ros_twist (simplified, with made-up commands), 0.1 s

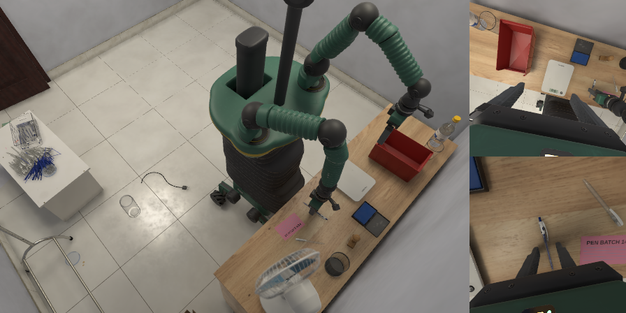R 415 -134 502, 0 0 -100, 5 -100 0, 40. L 464 194 839, 0 0 -100, 0 -100 0, 110. Base. Camera 552 -802 1918, -37 37 -85, 72 70 -1

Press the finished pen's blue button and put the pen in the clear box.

right_twist: {linear: {x: -0.002, y: 0.001, z: -0.024}, angular: {x: 0.00, y: 0.00, z: 0.00}}
right_gripper: {position: 0.040}
left_twist: {linear: {x: 0.000, y: 0.000, z: 0.000}, angular: {x: 0.00, y: 0.00, z: 0.00}}
left_gripper: {position: 0.110}
cmd_vel: {linear: {x: 0.000, y: 0.000}, angular: {z: 0.00}}
